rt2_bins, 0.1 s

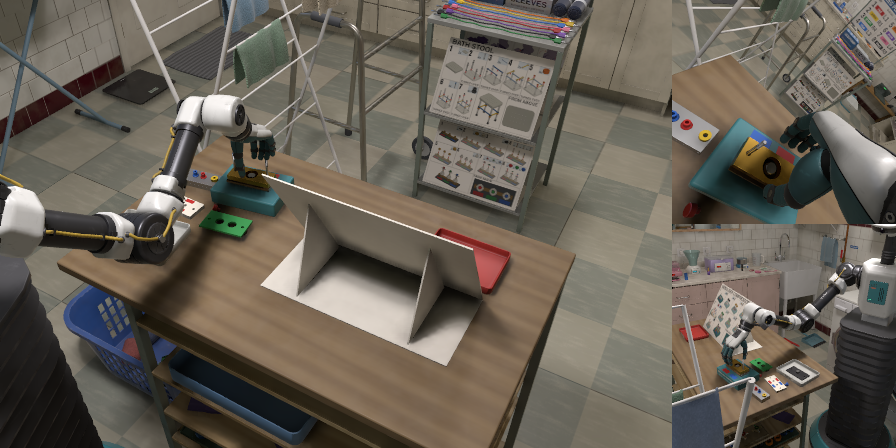R 610 -419 100, 0 0 -100, 98 -22 0, 60, tips 15 10 125, 21 84 125, 4 85 125, -12 85 122, -28 87 109. Base. Camera -614 -804 993, 75 11 -65, 14 -99 -1

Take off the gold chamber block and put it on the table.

0 128 128 123 128 128 128 96 128 128 128 128 128 128 128 128 128 128 128 128 128 128 128 128 128 128
